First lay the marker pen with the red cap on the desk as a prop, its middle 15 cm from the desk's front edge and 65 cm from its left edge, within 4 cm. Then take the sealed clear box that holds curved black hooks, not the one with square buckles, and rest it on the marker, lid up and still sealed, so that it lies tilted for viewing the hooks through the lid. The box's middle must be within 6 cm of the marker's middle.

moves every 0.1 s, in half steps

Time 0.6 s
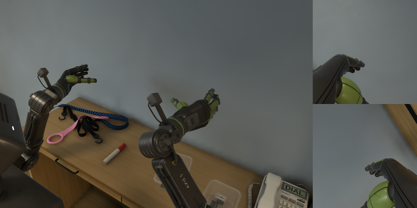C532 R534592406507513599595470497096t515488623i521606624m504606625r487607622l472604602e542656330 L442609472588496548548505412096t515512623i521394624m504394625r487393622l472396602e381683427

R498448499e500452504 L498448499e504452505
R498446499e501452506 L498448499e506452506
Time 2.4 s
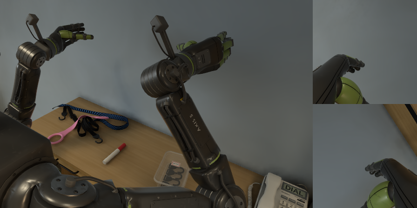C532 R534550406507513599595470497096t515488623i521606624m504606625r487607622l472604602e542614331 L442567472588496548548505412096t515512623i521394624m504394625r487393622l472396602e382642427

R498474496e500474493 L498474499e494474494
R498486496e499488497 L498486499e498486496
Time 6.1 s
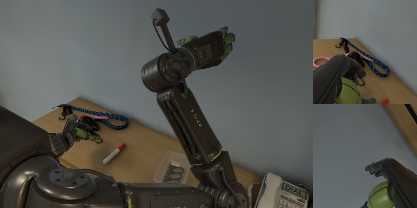C532 R535548406507513599595470497096t515488623i521606624m504606625r487607622l472604602e542611330 L449657433566556551559503419033t515487624i515420626m506456574r490460566l479461560e364665379

L487572445491498514500e483502456
L488560452493498512500e487502464
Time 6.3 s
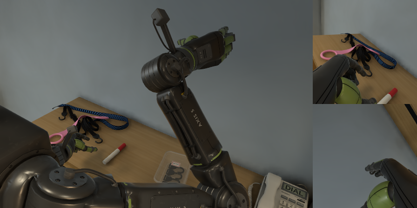C532 R535547406507513599595470497096t515488623i521606624m504606625r487607622l472604602e542611330 L448666427562560549560504420033t515487624i515420626m506456574r490460566l479461560e362665375

L492544464493498507500e493502474
L495526478
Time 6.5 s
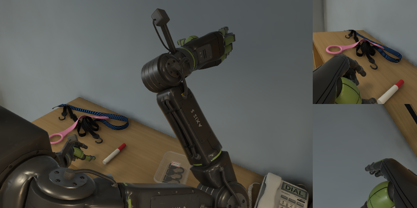C532 R535548406507513599595470497096t515488623i521606624m504606625r487607622l472604602e542611330 L447670424560563549560504420033t515487624i515420626m506456574r490460566l479461560e361665372

L496510491499500502500
hold
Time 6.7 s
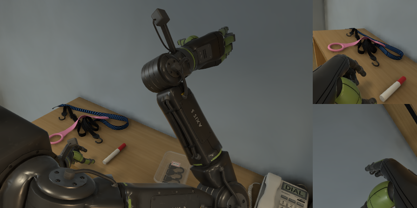C532 R535548406507513599595470497096t515488623i521606624m504606625r487607622l472604602e542611330 L447673422560564548561504420033t515487624i515420626m506456574r490460566l479461560e361665371

hold
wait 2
L497496501
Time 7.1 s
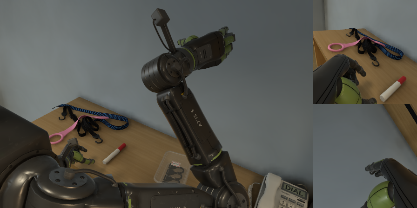C532 R535548406507513599595470497096t515488623i521606624m504606625r487607622l472604602e542611330 L447673422560564548560504420033t515487624i515420626m506456574r490460566l479461560e361665371

L496496500
L496496500
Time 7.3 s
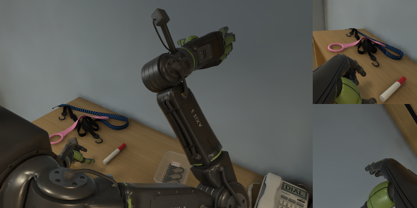C532 R535548406507513599595470497096t515488623i521606624m504606625r487607622l472604602e542611330 L447672422560564548560504420033t515487624i515420626m506456574r490460566l479461560e361665371

hold
hold
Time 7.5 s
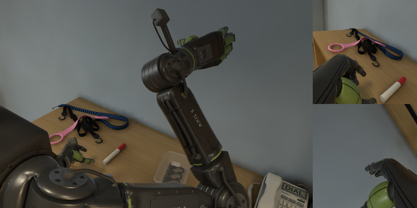C532 R535548406507513599595470497096t515488623i521606624m504606625r487607622l472604602e542611330 L446672422560564548560504420033t515487624i515420626m506456574r490460566l479461560e361665371

L516508512500498500500
L538520526
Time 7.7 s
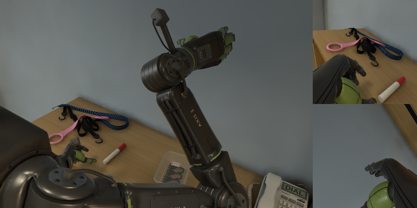C532 R534547406507513599595470497096t515488623i521606624m504606625r487607622l472604602e542611330 L449674424559564549561504421033t515487624i515420626m506456574r490460566l479461560e362665371

L555532537500498500500
L562540544e561504527
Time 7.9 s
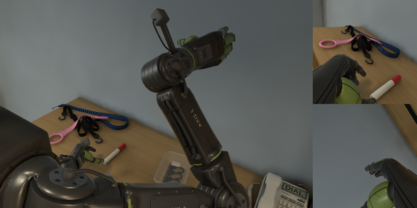C532 R535548406507513599595470497096t515488623i521606624m504606625r487607622l472604602e542611330 L456678428559564549562504421033t515487624i515420626m506456574r490460566l479461560e368666372

L551540539500498500500e550500526
L531534529e532500517
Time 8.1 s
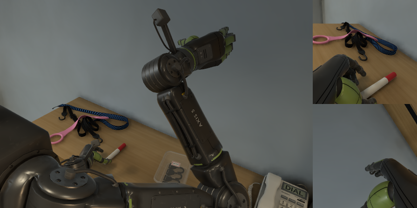C532 R535548406507513599595470497096t515488623i521606624m504606625r487607622l472604602e542611330 L462683432558564550562504422033t515487624i515420626m506456574r490460566l479461560e374666376

L517526518
L507518511
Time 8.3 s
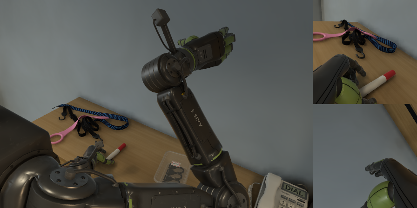C532 R535548406507513599595470497096t515488623i521606624m504606625r487607622l472604602e542611330 L463685434558564550562504422033t515487624i515420626m506456574r490460566l479461560e376666377

L504516509
L505514508
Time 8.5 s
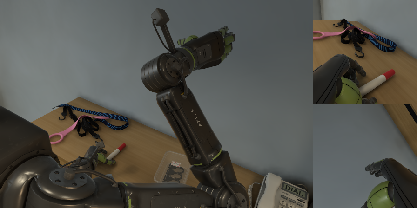C532 R534547406507513599595470497096t515488623i521606624m504606625r487607622l472604602e542611330 L464687435559564550562504422033t517487624i515420626m506456574r490460566l479461559e377666377

L501512506
hold
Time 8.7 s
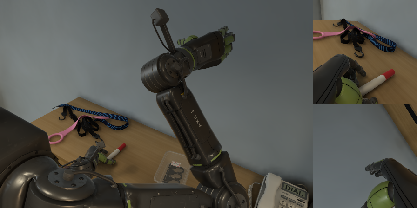C532 R534547406507513599595470497096t515488623i521606624m504606625r487607622l472604602e542611330 L464687435558564549562504422033t517487624i515420626m506456574r490460566l479461559e378666377

L499510502t497500500
Lt496500500
Lt497494500i500505500
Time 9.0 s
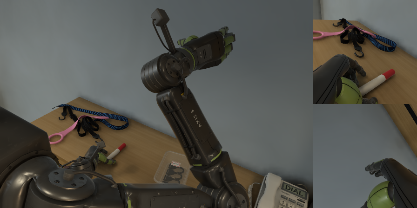C532 R534547406507513599595470497096t515488623i521606624m504606625r487607622l472604602e542611330 L464687435558565549562504422033t517487624i515420626m506456574r490460566l479461559e378666377

L499502502t497495500
L499498502i500505500
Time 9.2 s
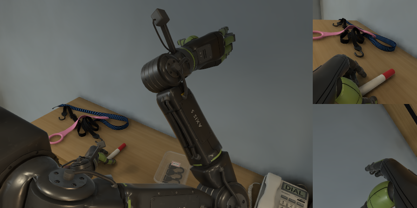C532 R535548406507513599595470497096t515488623i521606624m504606625r487607622l472604602e542611330 L464687435558565549562503422028t517484625i515424626m506456574r490460566l479461560e378666377

L497496501t498496500i500506500
Lt498496500i500506500
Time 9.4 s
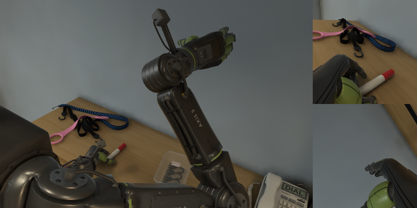C532 R535548406507513599595470497096t515488623i521606624m504606625r487607622l472604602e542611330 L465686436558565549562504422025t516482625i515427626m506456574r490460566l479461560e378666377

Lt499496500i500506500
Lt499495500i500506500
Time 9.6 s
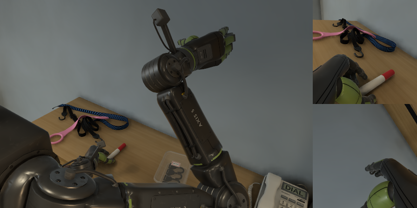C532 R535548406507513599595470497096t515488623i521606624m504606625r487607622l472604602e542611330 L464686436558565549562504422021t516480625i515431626m506456574r490460566l479461560e378666377

Lt499495500i500506500
Lt499495500i500506500
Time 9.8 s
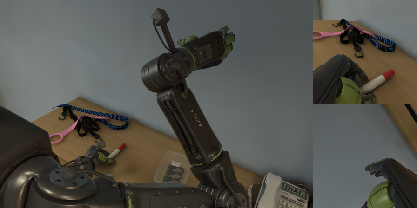C532 R535548406507513599595470497096t515488623i521606624m504606625r487607622l472604602e542611331 L464686435558564549562504422017t516477625i515434626m506456574r490460566l479461560e378666377

Lt499495500i500506500
Lt499494500i500507500
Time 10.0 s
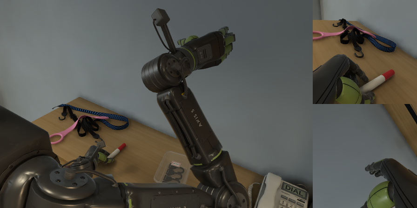C532 R535548406507513599595470497096t515488623i521606624m504606625r487607622l472604602e542611330 L464686435558564549562504422012t516474625i515438626m506456574r490460566l479461560e378666377

Lt499494500i500507500
Lt499494500i501507500
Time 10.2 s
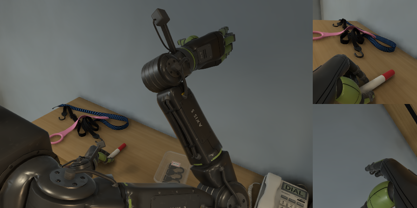C532 R535548406507513599595470497096t515488623i521606624m504606625r487607622l472604602e542611330 L464686435558564549562504422009t516472625i515440626m506456574r490460566l479461560e378666377

Lt500496498i501505498
Lt500489497i502511496m500500498r500500498l500500498
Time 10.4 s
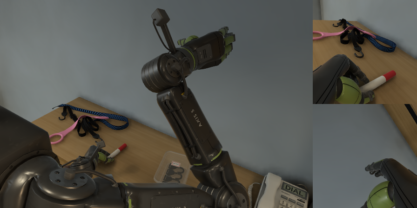C532 R535548406507513599595470497096t515488623i521606624m504606625r487607622l472604602e542611330 L464686435558564549562504422008t516472625i516441626m506456574r490460566l479461560e378666377

Lt500486496i502513495m500500497r500500497l501500497
L500496500t501489497i502510496
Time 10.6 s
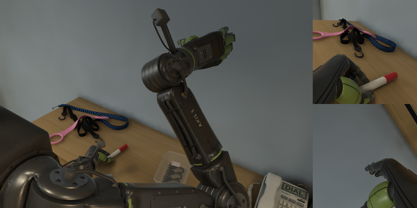C532 R535548406507513599595470497096t515488623i521606624m504606625r487607622l472604602e542611330 L464686435558565549562504422007t515471624i516442626m506456572r490460564l479461557e378666377

L498490499t500491498i501508497m500500497r500500497l501499497
L498480499t501492498m500500497r500500497
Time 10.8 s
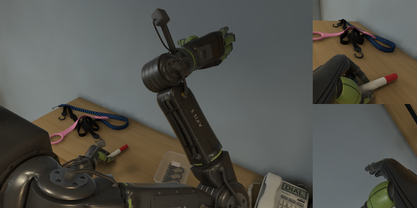C532 R535548406507513599595470497096t515488623i521606624m504606625r487607622l472604602e542611330 L464685435558564549562504422007t515471624i516442626m506456571r490460562l479460556e378666377

L501470498t501493498m500500497l500500498
L507464497m500500497r500500497l500500498
